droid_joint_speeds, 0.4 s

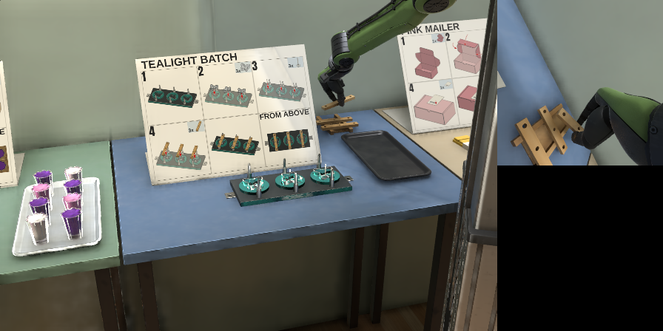R joints -17 47 63 -38 54, 256 -654 72, -28 -30 -91, 72 -70 2, 5, tips 15 32 124, 16 61 125, 6 44 72, -10 40 64. Torso joints 915. Base. Camera 27 939 648, 27 -86 -44, -96 -29 -3

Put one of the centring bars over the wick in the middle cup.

[-0.65, 0.15, 0.81, -0.03, -0.13, 0.98, 0.000, 0.000, 0.000, 0.000, 0.000, 0.000, 0.000, 0.000, 0.000, 0.000, 0.000, 0.000, 0.000, 0.000, 0.000, 0.000]
